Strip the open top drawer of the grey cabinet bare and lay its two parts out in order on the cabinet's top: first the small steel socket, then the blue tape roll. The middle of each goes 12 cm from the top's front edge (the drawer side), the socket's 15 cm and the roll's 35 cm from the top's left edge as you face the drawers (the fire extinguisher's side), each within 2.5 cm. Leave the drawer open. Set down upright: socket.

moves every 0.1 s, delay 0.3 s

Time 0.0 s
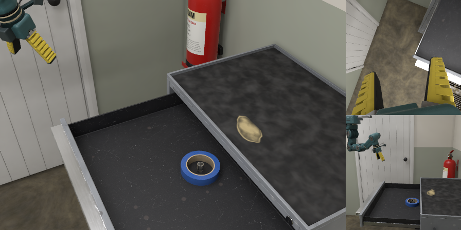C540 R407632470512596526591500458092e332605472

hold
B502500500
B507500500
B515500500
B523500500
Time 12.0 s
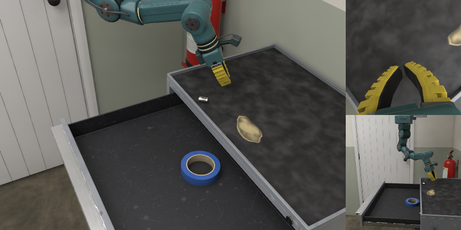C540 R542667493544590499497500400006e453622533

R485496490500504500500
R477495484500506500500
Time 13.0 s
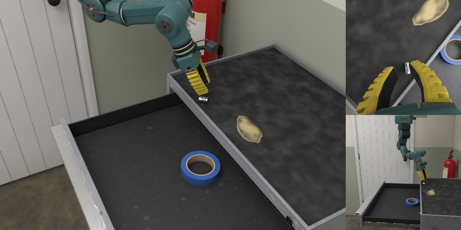C540 R523665480544590492481500402028e443623534

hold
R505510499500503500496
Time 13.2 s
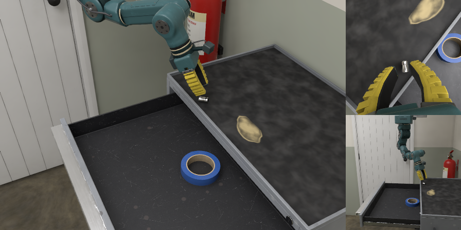C540 R522664479543590491480500402028e443623534

R509518498500506500500
R510518498
R508515498500502500500
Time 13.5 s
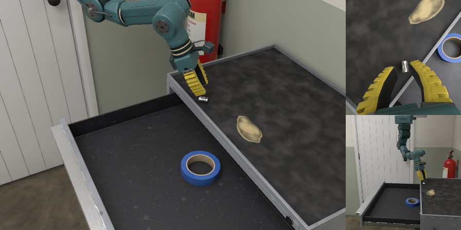C540 R522665479543590491480500402028e443623534

R506513498
R505510498
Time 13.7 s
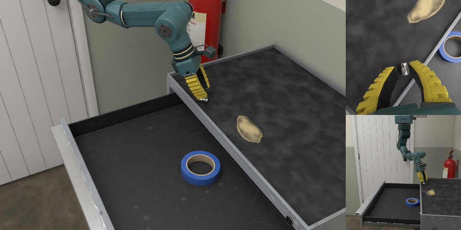C540 R524669478543590490476500403025e444624534

R502506500
R501501500
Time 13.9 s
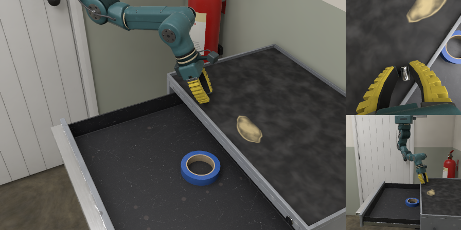C540 R526672478542590489474500403025e445625533

hold
hold
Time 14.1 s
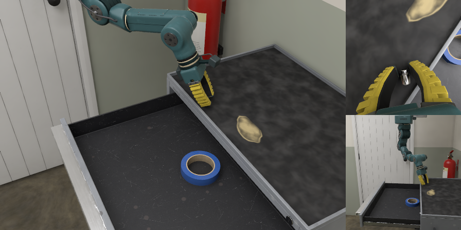C540 R527675478542590489474501403025e446625533

R500501500500500500490
R501501500500500500490
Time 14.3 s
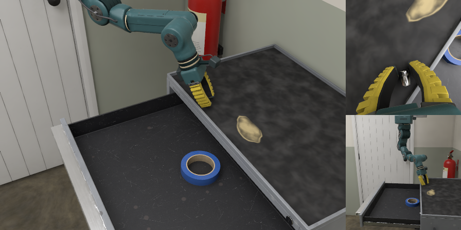C540 R527675478542590489474500403025e446625533

R501501500500500500490
R500501501500500500490
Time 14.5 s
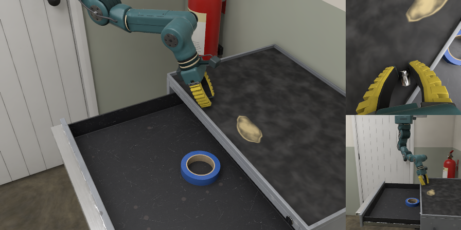C540 R527675478542590489474500403025e446625533

hold
hold
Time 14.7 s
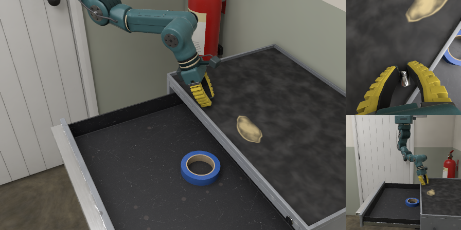C540 R528675477542590489474500404017e446625533

hold
hold
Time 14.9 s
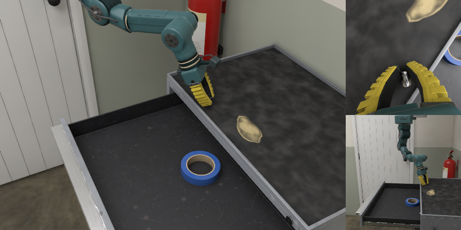C540 R528675478542590489474500404012e446625533

R502497502500500500496
R507492507500500500504
R513491511
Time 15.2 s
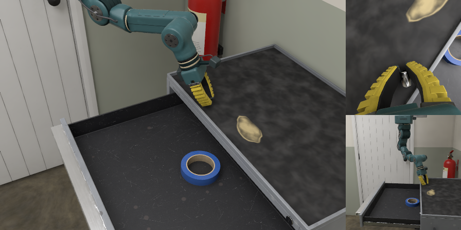C540 R528675478542590489474500404012e446625533

R516497513500500500504
R513503511
